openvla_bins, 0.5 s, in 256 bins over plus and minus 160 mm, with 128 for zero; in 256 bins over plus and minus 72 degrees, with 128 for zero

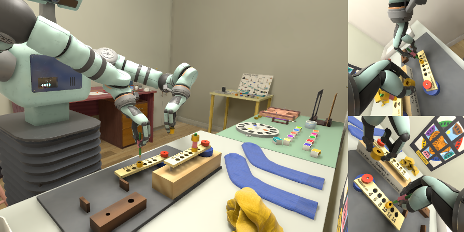R -105 80 648, -5 97 25, 76 20 -62, 9, tips 13 29 104, 20 49 105, 5 50 105. L -12 43 717, -5 97 25, 35 -22 91, 11, tips 13 -23 104, 13 -55 105, 6 -38 53. Camera 369, 4 -97 -25

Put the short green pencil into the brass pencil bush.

127 137 130 126 128 128 0 128 128 128 128 128 128 128 128 128 128 128 128 128 128 128 0 128 128 128 128 128 128 128 128 128
